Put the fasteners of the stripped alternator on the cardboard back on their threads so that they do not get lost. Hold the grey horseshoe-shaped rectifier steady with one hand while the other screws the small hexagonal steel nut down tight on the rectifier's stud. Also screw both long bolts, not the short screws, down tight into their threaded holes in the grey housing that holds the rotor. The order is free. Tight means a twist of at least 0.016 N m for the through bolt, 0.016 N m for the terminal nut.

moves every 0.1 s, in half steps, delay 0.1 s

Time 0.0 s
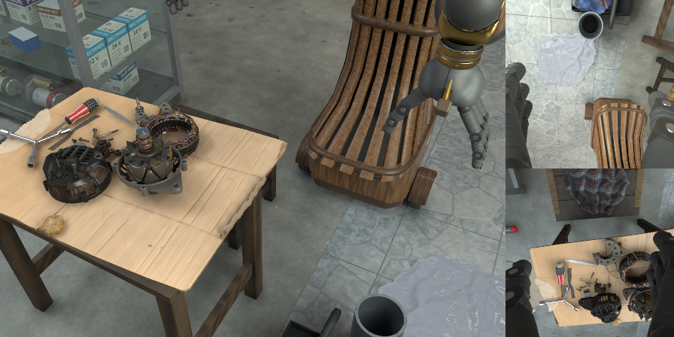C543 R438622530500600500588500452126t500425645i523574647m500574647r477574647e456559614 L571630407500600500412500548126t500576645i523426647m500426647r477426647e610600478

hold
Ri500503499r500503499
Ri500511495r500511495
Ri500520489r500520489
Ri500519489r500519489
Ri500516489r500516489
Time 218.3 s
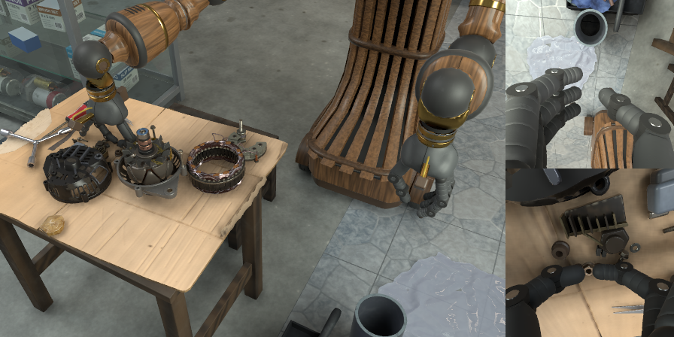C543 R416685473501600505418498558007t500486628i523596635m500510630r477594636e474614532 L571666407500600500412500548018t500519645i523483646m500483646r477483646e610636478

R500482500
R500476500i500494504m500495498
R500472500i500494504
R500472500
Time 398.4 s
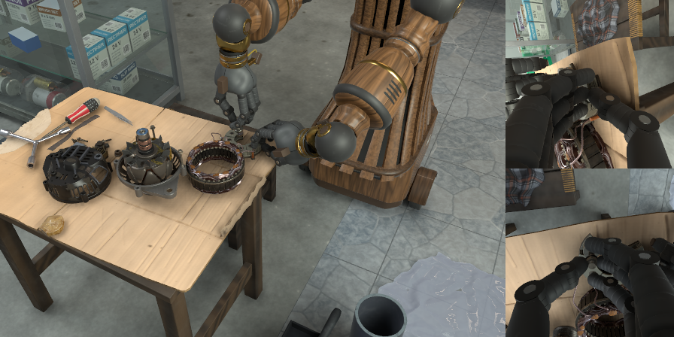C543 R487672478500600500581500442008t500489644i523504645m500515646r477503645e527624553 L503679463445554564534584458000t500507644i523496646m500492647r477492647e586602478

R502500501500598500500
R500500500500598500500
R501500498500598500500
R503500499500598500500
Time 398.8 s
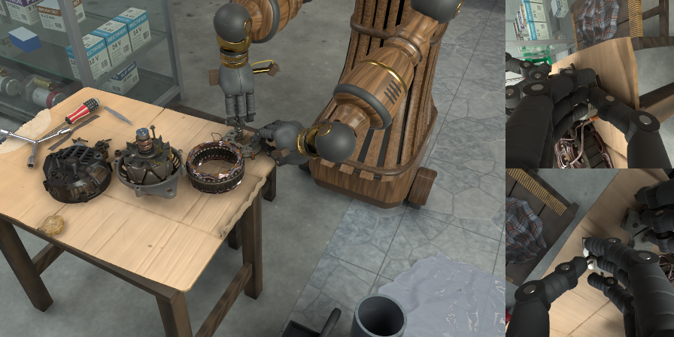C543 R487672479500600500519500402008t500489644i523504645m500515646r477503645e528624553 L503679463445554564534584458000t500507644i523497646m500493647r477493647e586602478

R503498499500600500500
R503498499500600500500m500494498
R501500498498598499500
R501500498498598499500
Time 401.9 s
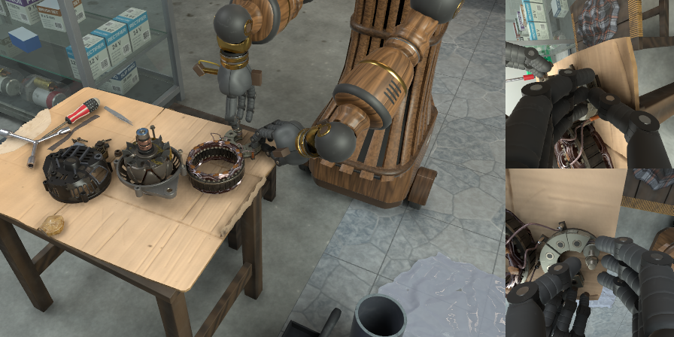C543 R487672478500600500525500597021t500481644i523516646m500520647r477516646e528624552 L503679463445554564534584458000t500507644i523496646m500493647r477492647e585602478

R500500500500482500500
R502500501500442500500i500501500
R502500501500412500500
R502500501500402500500t500499500
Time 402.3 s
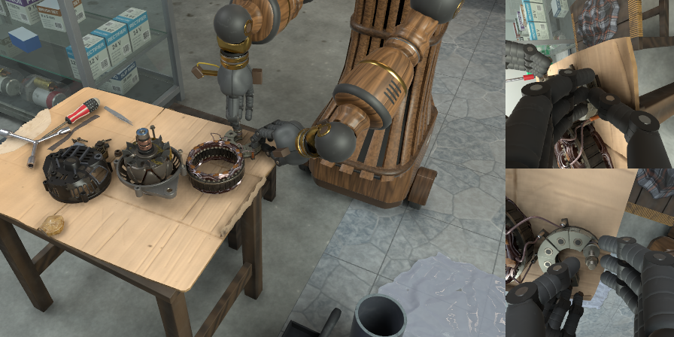C543 R487672478500600500505500600021t500480644i523518646m500519647r477519647e528624552 L503679463445554564534584458000t500507644i523496646m500493647r477492647e585602478

R502500501500402500500
R502500501500402500500
R502498501500402500500
R502498501500402500500
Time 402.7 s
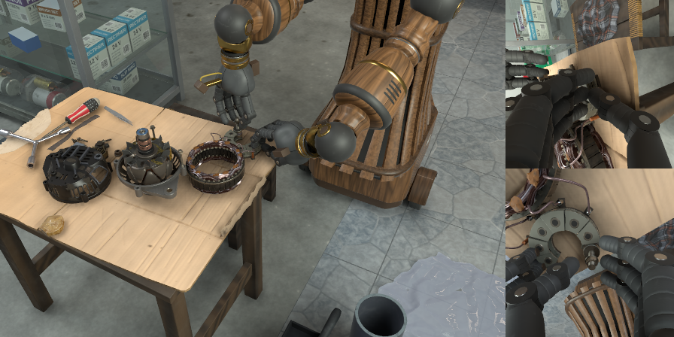C543 R487672478500600500435500576022t500479645i523519646m500519647r477519647e528624553 L503679463445554564534584458000t500507644i523496646m500493647r477492647e585602478

R500500500500402500500
R500500500500402500500
R499500502500400500500
R501500503500400500500
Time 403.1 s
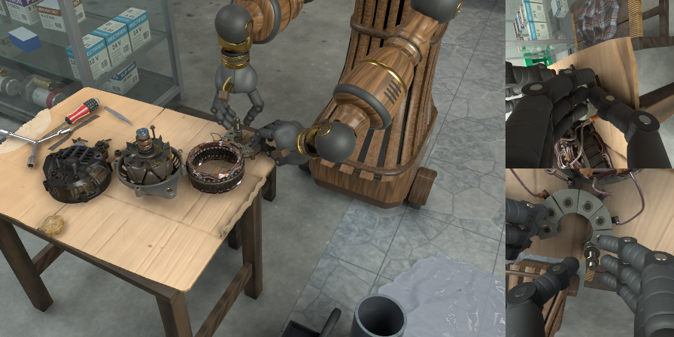C543 R487672478500600500401500511022t500479645i523519646m500519647r477519647e528624553 L503679463445554564534584458000t500507644i523496646m500493647r477492647e585602478

R501500503500402500500
R499500502500402500500
R499500502500402500500
R499500502500402500500
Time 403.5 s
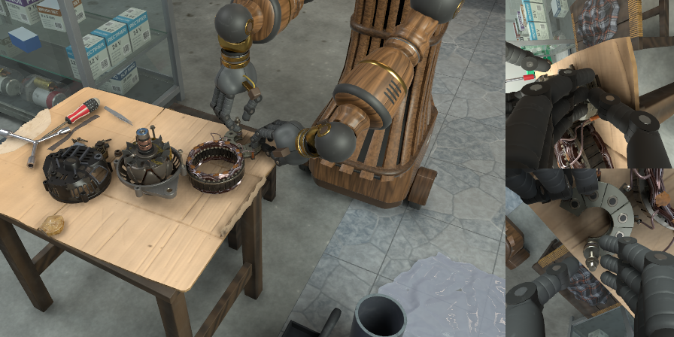C543 R487672478500600500421500439022t500479645i523519646m500519647r477519647e528624553 L503679463445554564534584458000t500507644i523496646m500493647r477492647e585602478

R499500502500402500500
R497500501500402500500
R497498501502402501500
R498498499502402501500
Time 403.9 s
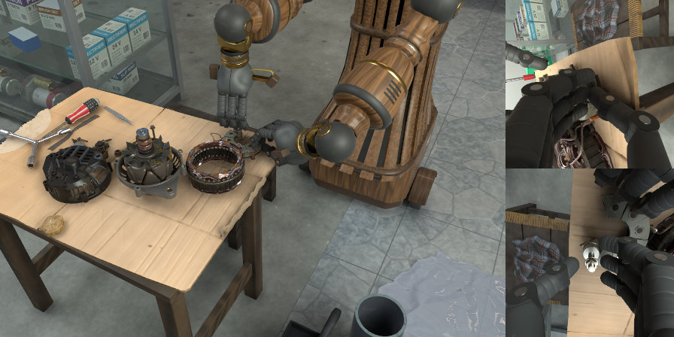C543 R487672479500600500484500401022t500479645i523519646m500519647r477519647e528624553 L503679463445554564534584458000t500507644i523496646m500493647r477492647e585602478

R498500499500402500500
R498500499500402500500
R498500499500402500500
R498500499500402500500
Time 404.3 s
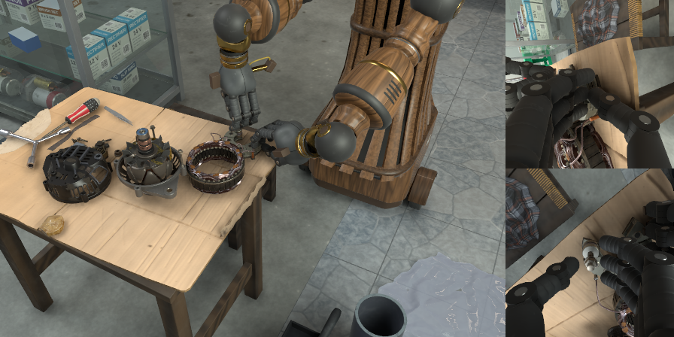C543 R487672478500600500556500417022t500479645i523519646m500519647r477519647e528624553 L503679463445554564534584458000t500507644i523496646m500493647r477492647e585602478

R498498499500402500500
R501498498500402500500
R501500498500400500500
R499500497500404500500
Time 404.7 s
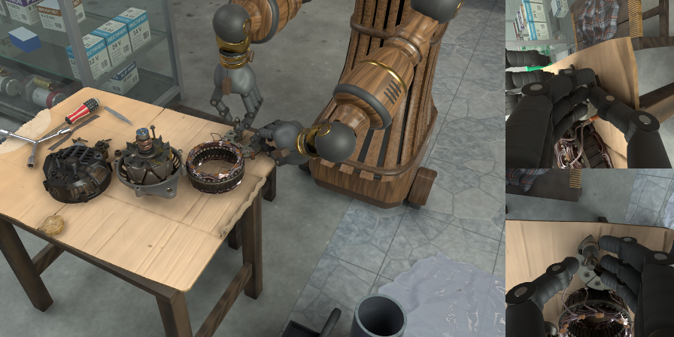C543 R487672478500600500598500479022t500479645i523519646m500519647r477519647e527624553 L503679463445554564534584458000t500507644i523496646m500493647r477492647e585602478

R498500499500436500500
R500500500500476500500
hold
hold
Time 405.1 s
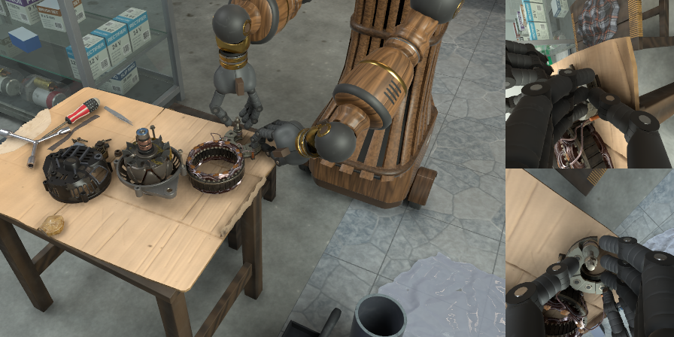C543 R486672478500600500596500526022t500479645i523519646m500519647r477519647e527624553 L503679463445554564534584458000t500507644i523496646m500493647r477492647e585602478

Rt500502500i500498500m500497500r500497500
Rt500504500i500496500m500495500r500495500
Ri500496500m500495500r500495500
Rt500504500i500496500m500495500r500495500
Rt500504500i500496500m500495500r500495500
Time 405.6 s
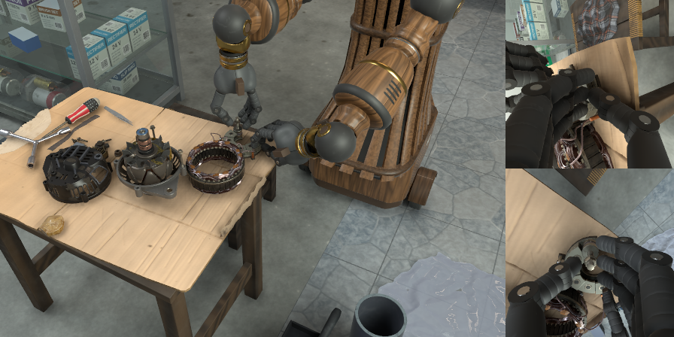C543 R487672478500600500597500526015t500482644i523515646m500515647r477514647e527624553 L503679463445554564534584458000t500507644i523496646m500493647r477492647e585602478

Rt500504500i500496500m500499500r500495500
Rt500504500i500495500r500495499
Rt500504500i500495500r500494500
Rt500499500i500495500r500495500
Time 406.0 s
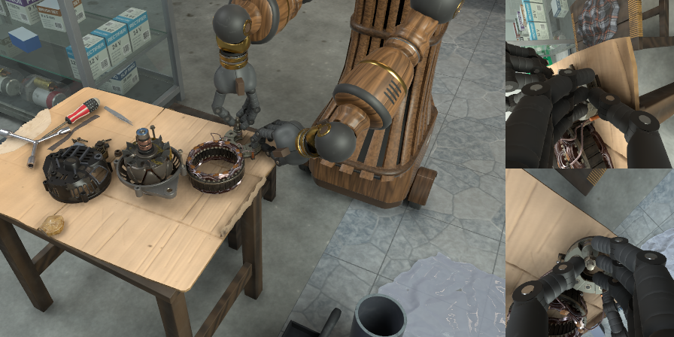C543 R487672478500600500597500526010t500486645i523510646m500514647r477509646e527624553 L503679463445554564534584458000t500507644i523496646m500493647r477492647e585602478

Ri500495500
Rt500501500i500500499m500498499r500500499
Rt500505498i500500499m500496498r500499499
Rt500509497i500499499m500495498r500498499
Rt500509497i500498499m500494498r500497499
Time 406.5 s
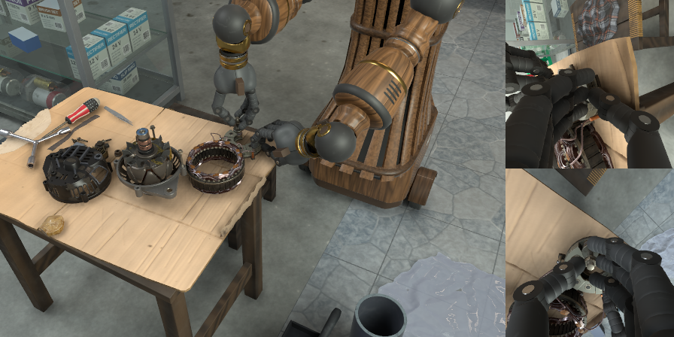C543 R487672478500600500597500526009t500487645i523507646m500514647r477505646e527624553 L503679463445554564534584458000t500507644i523496646m500493647r477492647e585602478

R500498500500502500500
R500498500500534500500m500493498
R499498502500574500500t500506498i500499500
R501500503500592500500
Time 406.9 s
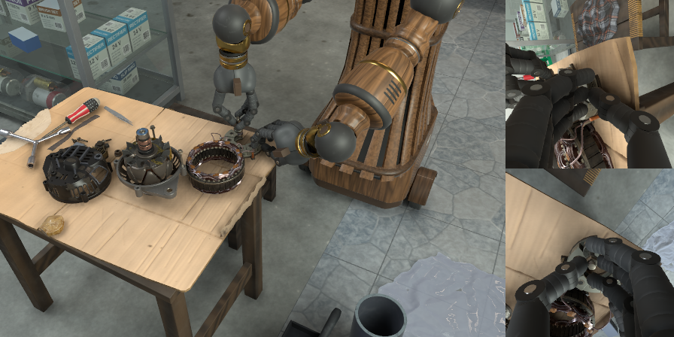C543 R486672478500600500600500507008t500489644i523505645m500515647r477502645e527624553 L503679463445554564534584458000t500507644i523496646m500493647r477492647e585602478

R502500501500598500500i500499500m500492497
R502498501500598500500
R502500501500598500500
R502500501500598500500 Lt500497498i500501499m500504498r500505498
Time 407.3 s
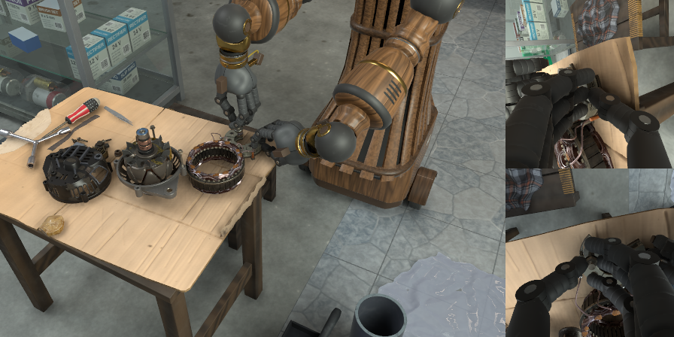C543 R487672478500600500578500438008t500489645i523504645m500514647r477502645e527624553 L503679463445554564534584458000t500507644i523496646m500493647r477492647e585602478

R502500501500598500500
R500500500500600500500 Li500501500
R501500498500600500500 Lt500497499
R503500499500598500500
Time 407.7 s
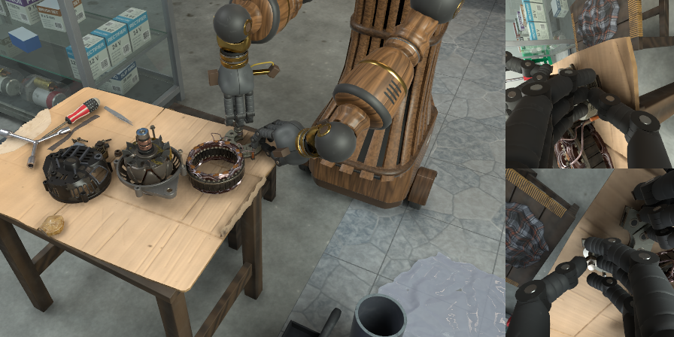C543 R487672479500600500513500401008t500488645i523504645m500514647r477502645e528624553 L503679463445554564534584458000t500507644i523497645m500493647r477492647e585602478

R503498499500598500500
R503498499500598500500
R501500498500598500500
R501500498500598500500
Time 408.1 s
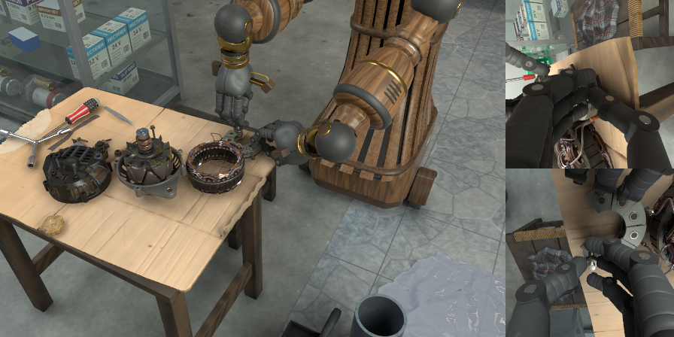C543 R487672479500600500442500419008t500488645i523504645m500514647r477502645e528624553 L503679463445554564534584458000t500507644i523497645m500493647r477493647e585602478

R501500498500598500500
R501500498499598502500
R501498498499598502500
R501500498498598499500
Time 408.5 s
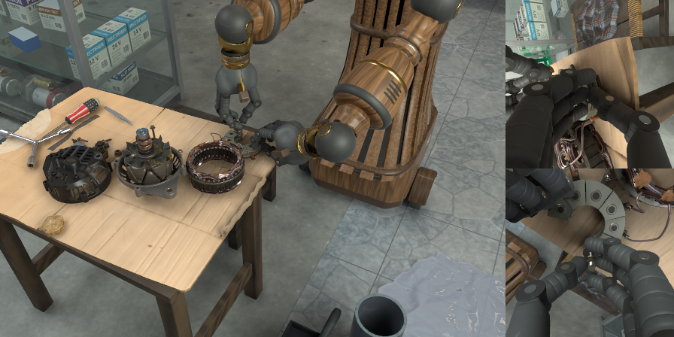C543 R487672478499600500402499481008t500488645i523504645m500514647r477502645e528624553 L503679463445554564534584458000t500507644i523497645m500493647r477493647e585602478

R499500497498598499500
R498500499500598500500
R498500499500598500500
R498500499500600500500
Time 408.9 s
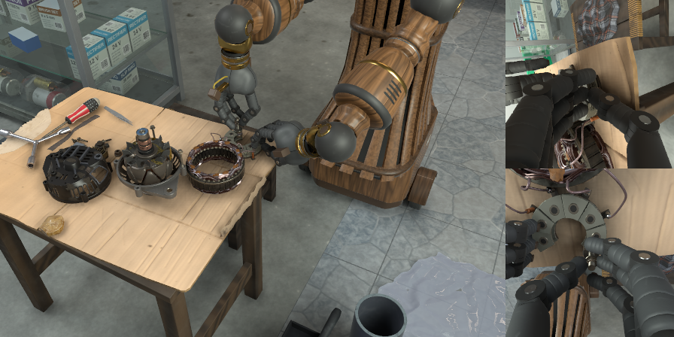C543 R487672478500600500416500554008t500489645i523504645m500514647r477502645e528624553 L503679463445554564534584458000t500507644i523497645m500493647r477493647e585602478

R498500499500600500500
R498498499500598500500
R497500501500598500500
R497500501500598500500
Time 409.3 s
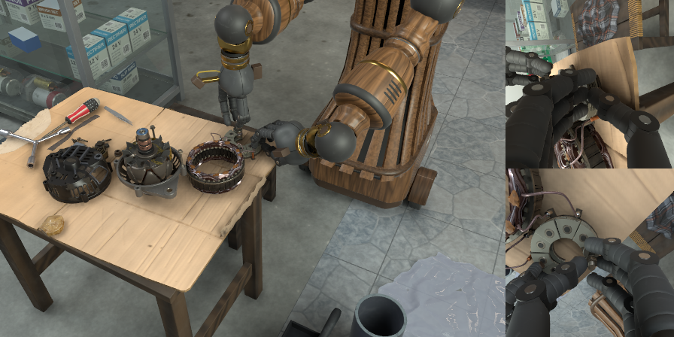C543 R487672478500600500476500597008t500489645i523504645m500514647r477502645e528624552 L503679463445554564534584458000t500507644i523497645m500493647r477493647e585602478

R499500502500586500500
R499500502500548500500
hold
hold
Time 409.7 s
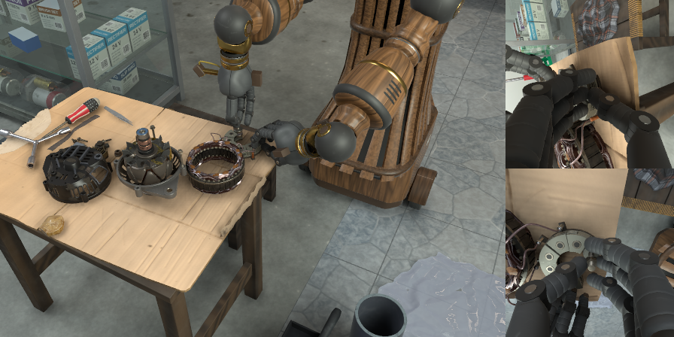C543 R487672478500600500525500597008t500489645i523504645m500514647r477502645e528624552 L503679463445554564534584458000t500507644i523497645m500493647r477492647e585602478

R500498500500500500500m500493498r500499500
Rt500503499m500497499
Rt500499500m500501500r500501500
Rt500498500i500502500m500502500r500503500
Rt500497500i500504500m500503500r500504500
Rt500496500i500505500m500504500r500505500
Rt500493500i500511501m500506500r500513501
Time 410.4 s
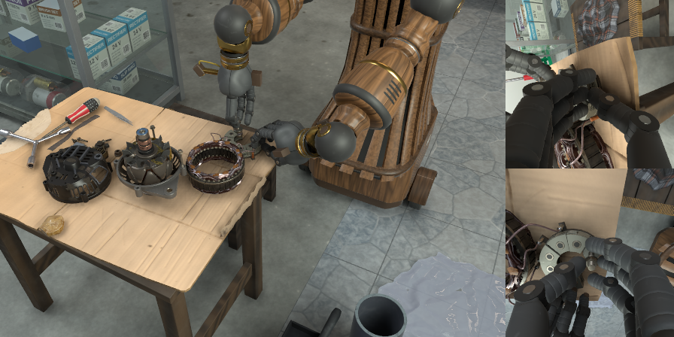C543 R487672478500600500525500597012t500486645i523506645m500517647r477504645e528624552 L503679463445554564534584458000t500507644i523497645m500493647r477493647e585602478

R500500500i500511501m500503499r500513501
Rm500500499r500510501
Ri500505501m500498500
hold
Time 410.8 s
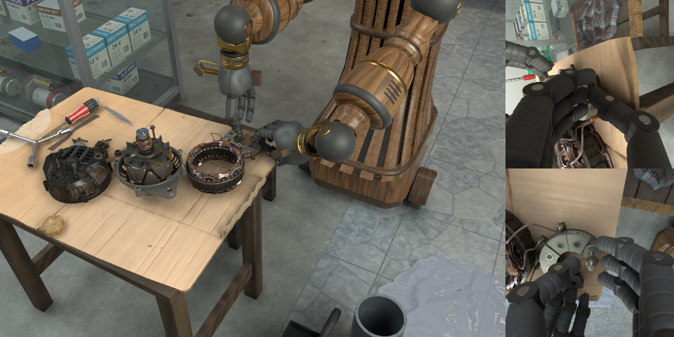C543 R487672478500600500525500597022t500480645i523517646m500520646r477516646e528624552 L503679463445554564534584458000t500507644i523497645m500493647r477493647e585602478

R500500500500470500500
R502500501500428500500
R502500501500408500500r500501500
R502500501500402500500
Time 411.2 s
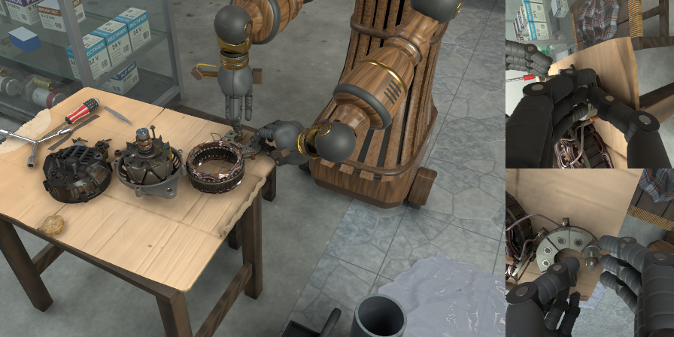C543 R487672478500600500499500600022t500480645i523519646m500519647r477518646e528624552 L503679463445554564534584458000t500507644i523497645m500493647r477492647e585602478

R502500501500402500500
R502500501500402500500
R502498501500402500500
R502498501500402500500
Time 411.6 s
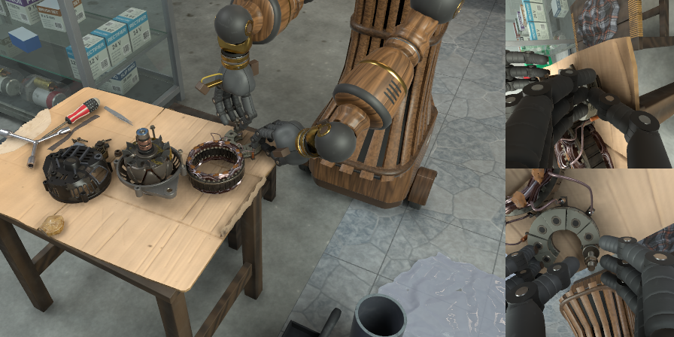C543 R487672478500600500431500572022t500480645i523519646m500519647r477519646e528624553 L503679463445554564534584458000t500507644i523497645m500493647r477493647e585602478

R502500501500402500500
R499500502500402500500
R499500502500402500500
R499500502500402500500
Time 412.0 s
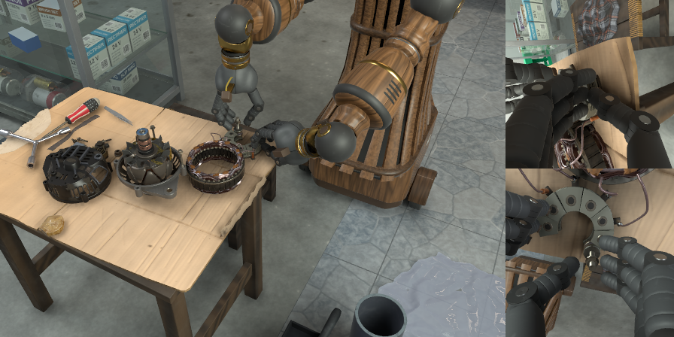C543 R487672478500600500400500505022t500480645i523519646m500519647r477519646e528624553 L503679463445554564534584458000t500507644i523497645m500493647r477492647e585602478

R499500502500400500500
R499500502502400501500
R499500502502402501500
R500500500500402500500
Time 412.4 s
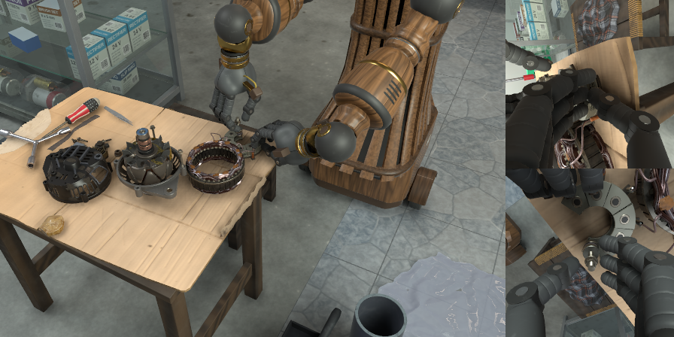C543 R487672478500600500424500435022t500480645i523519646m500519647r477519646e528624553 L503679463445554564534584458000t500507644i523497645m500493647r477493647e585602478

R500500500500402500500
R499500502500402500500
R497498501500402500500
R497498501500402500500
